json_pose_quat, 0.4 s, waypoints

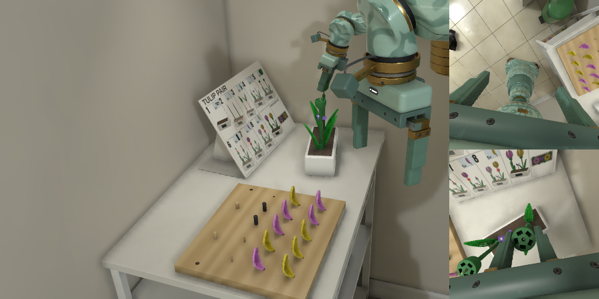R 84 -734 249, 20 -25 -95, -80 -61 0, 33. L 445 64 471, 0 0 -100, 0 -100 0, 110. Base. Camera 826 552 817, -25 -85 -47, -94 33 -10
{"right": {"position": [0.084, -0.734, 0.249], "rotation": [0.071, 0.884, -0.439, 0.146], "gripper": 0.033}, "left": {"position": [0.445, 0.064, 0.471], "rotation": [0.000, -1.000, -0.001, 0.001], "gripper": 0.110}, "base": [0.000, 0.000, 0.000]}

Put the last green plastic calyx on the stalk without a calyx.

{"right": {"position": [0.084, -0.735, 0.240], "rotation": [0.075, 0.884, -0.439, 0.142], "gripper": 0.029}, "left": {"position": [0.446, 0.064, 0.471]}}
